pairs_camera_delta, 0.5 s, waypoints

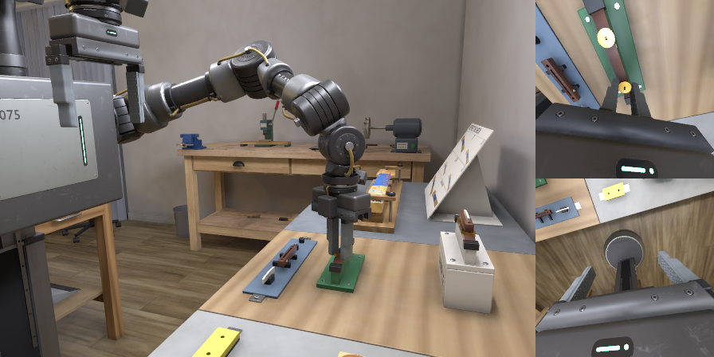R -222 -86 512, 3 98 19, -38 18 -91, 110. L 141 141 729, 2 98 19, 60 13 -79, 21. Base. Camera 339, -3 -98 -19

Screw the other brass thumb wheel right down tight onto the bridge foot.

R: position x=+0 y=+0 z=+0 | L: position x=+0 y=+0 z=+0 rotation rx=-0.2 ry=-7.1 rz=-1.3 grip=+15 | base forward=+0 left=+0 turn_left=+0.0
